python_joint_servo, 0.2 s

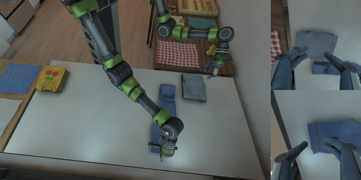R joints 7 32 60 -28 -68 -127, 692 -337 61, -2 4 -100, -58 81 5, 44, tips 0 -31 145, 12 30 147, -12 30 147. L joints 6 24 90 40 -87 127, 651 195 169, 7 -11 -99, 58 -80 13, 44, tips 0 31 145, 12 -30 146, -12 -30 146. Torso joints 647. Base. Camera 609 -499 838, -29 38 -88, 76 65 3
right.servo_j([0.120, 0.565, 1.048, -0.497, -1.179, -2.218])
right.gripper.move(0.044)
right.move_thumb(0.000, -0.031, 0.145)
right.move_index(0.012, 0.030, 0.147)
right.move_middle(-0.012, 0.030, 0.147)
left.servo_j([0.109, 0.414, 1.568, 0.701, -1.513, 2.221])
left.gripper.move(0.044)
left.move_thumb(0.000, 0.031, 0.145)
left.move_index(0.012, -0.030, 0.146)
left.move_middle(-0.012, -0.030, 0.146)
torso.move(0.647)
base.move(0.000, 0.000, 0.000)

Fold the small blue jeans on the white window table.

right.servo_j([0.119, 0.572, 1.018, -0.505, -1.162, -2.206])
left.servo_j([0.146, 0.478, 1.479, 0.694, -1.531, 2.178])
left.gripper.move(0.043)
